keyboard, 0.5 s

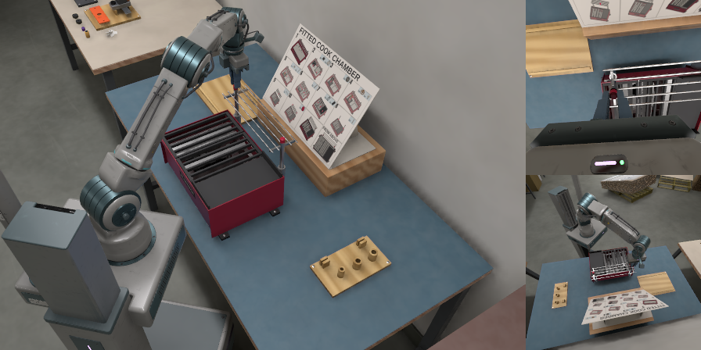R -93 971 1301, 1 100 -1, 50 -1 -87, 14. Base. Camera 1252, 0 74 68, 100 0 0

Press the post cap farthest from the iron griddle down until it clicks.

> f8 x14
